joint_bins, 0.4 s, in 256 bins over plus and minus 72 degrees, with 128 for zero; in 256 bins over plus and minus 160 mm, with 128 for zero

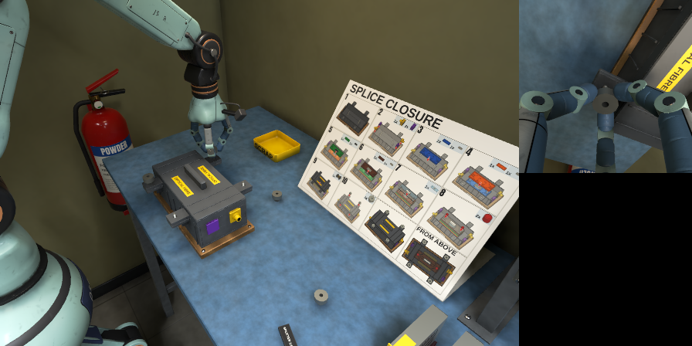R joints -8 16 107 -2 49 -169, 439 65 116, 0 0 -100, -100 4 0, 20, tips 0 -18 146, 16 8 146, -15 9 146. Torso joints 259. Base. Camera 121 -600 581, 46 66 -60, 81 -59 -2

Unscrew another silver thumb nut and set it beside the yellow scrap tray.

128 127 123 128 134 149 9 128 127 129 130 129 129 127 129 129 128 128 128 128
